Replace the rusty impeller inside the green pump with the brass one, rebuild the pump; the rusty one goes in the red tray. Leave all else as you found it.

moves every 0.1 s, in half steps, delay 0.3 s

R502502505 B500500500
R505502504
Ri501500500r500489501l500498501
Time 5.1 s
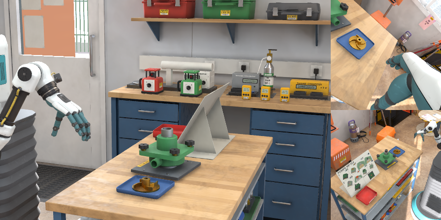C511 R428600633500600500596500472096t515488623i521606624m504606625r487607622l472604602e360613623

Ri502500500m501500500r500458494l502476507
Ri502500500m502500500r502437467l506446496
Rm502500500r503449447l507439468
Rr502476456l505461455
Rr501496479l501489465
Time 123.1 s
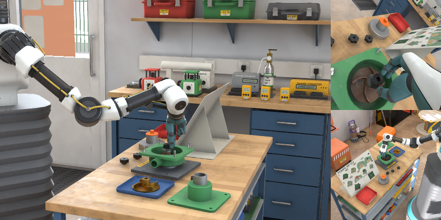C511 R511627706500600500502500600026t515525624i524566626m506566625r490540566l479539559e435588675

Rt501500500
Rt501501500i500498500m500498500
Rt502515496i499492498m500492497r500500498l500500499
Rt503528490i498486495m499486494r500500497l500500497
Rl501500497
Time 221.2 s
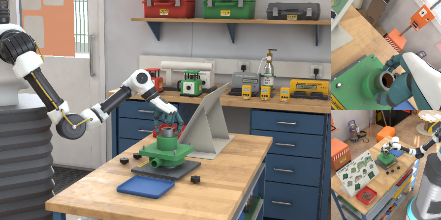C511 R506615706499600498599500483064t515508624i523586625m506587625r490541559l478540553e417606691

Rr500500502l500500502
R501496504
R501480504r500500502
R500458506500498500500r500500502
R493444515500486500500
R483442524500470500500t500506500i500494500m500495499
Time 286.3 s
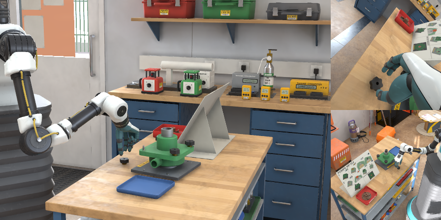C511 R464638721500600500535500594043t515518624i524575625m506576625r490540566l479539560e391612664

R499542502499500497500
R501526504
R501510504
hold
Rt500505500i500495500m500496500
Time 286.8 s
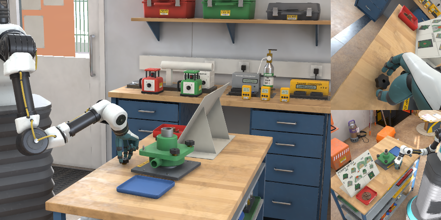C511 R463647721500600500535500594043t515518624i524575625m506576625r490540566l479539560e388613665

R501502504
Rt500505500i500495500m500496500
Rt500505500i500495500m500496500
Rt500504500i500496500m500496500
Rt500499500i500499500m500496500
Rt501505498i499497499m500499499r500500499l500500499
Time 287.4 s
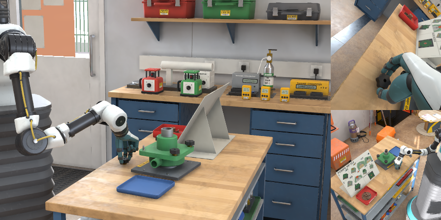C511 R463647721501600500535500594034t515522624i524571625m506572625r490540566l479539560e387614666

Rt501515496i499494498m500496498r500500497l500500497
Rt502524493i499490497m500492497l501500497
Rt502523494i499489497m500490497r500500497
Rt502521494r500500497l501501497
hold
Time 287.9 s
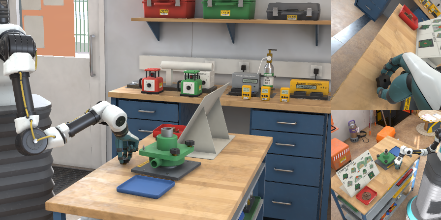C511 R463647721501600500535500594030t515524624i524569625m506570625r490540565l478539559e387614666

Rr500500497
Rr500500497l500500498
hold
Rr499501497l500500498
hold
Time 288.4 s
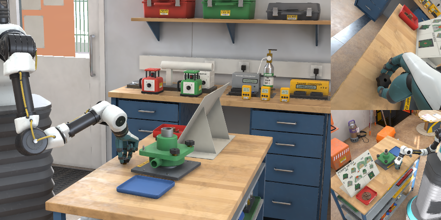C511 R463647721501600500535500594028t515526624i524568625m506570625r491540560l479540555e387614666

hold
R502484505r500501499l500501499
R504466501500502500500
R513448492500508500500
R526438479500516500500r500501499l500501499
R539432465500524500500
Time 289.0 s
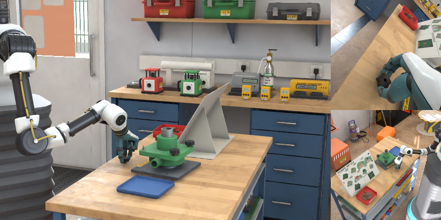C511 R463645721501600500535500594028t515526624i524568625m506570625r490542557l478541552e388613666

R549432455500530500500
R552436452500532500500
R553438455500534500500
R552442459500532500500
R549446462500530500500
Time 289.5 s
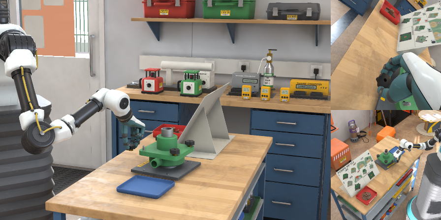C511 R472629711501600500552500586028t515526624i524568625m506570625r490542556l478542551e397606651

R539460471500522500500
R527474484500516500500
R516490497
R508498507
hold
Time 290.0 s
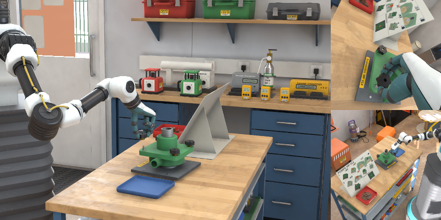C511 R483616700500600500571500571028t515526624i524568625m506570625r490542556l478542551e408586633

hold
R505518510
R506532508
R504538508
R504532508
R504528508
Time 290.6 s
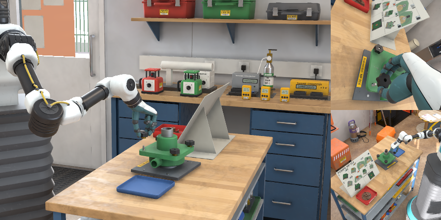C511 R484615699500600500572499569028t515526624i524568625m506570625r490542556l478542551e409584631

R503526510
R504524508498500499500
R504522508498508499500
R504514508498540499500t503521494i498488497m500490496
R504506508500576500500
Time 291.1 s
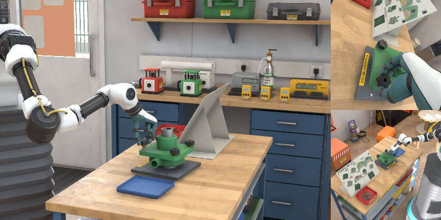C511 R484623698500600500572500569028t515526624i524568625m506570625r490542556l478542551e406590635

R502504507500572500500
R502504507498538499500
hold
hold
R502502505t504520495i498491498m500491498
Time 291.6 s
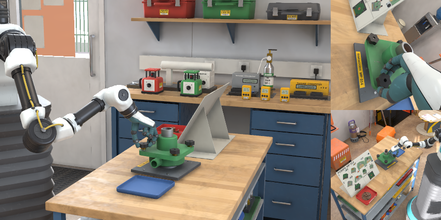C511 R484625699500600500593500537028t515525624i524568625m506569624r490542556l478542551e399604649

R506500502t501509498i499496499m500496499
R512502483499500502500t499500500i500501500m500501500
R517502468t499498500i500502500m500503500
R515502469t497497500i500503500m500505500
R508502490m500502500
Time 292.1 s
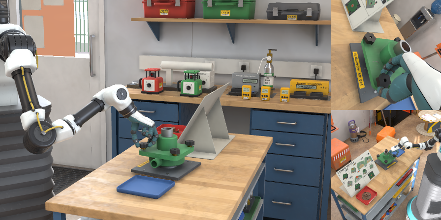C511 R484625698500600500594500533029t516525624i524568625m506569625r490542556l478542551e399605652

Rt500497500i500502500m500501500r500500503l500499503
Rr500499504
Rt501504500i499498500r500498509l501498508
Rt501514497i499493499m500496499r500498506l501498505
Rt501507499i499497499m500498500r500499505l501499504
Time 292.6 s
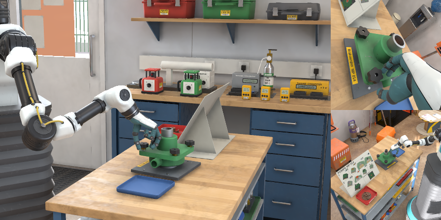C511 R486625692499600500594501533036t514521624i524572625m506572624r490542557l478541551e401598642

Rt501516496i499492498m500491498r500500499l501500500
R507502517t499494502i500503501m500500502r500500502l500500501
R516502535t499492502m500501501r500500501l500500501
R508500558
R488500572t502494501
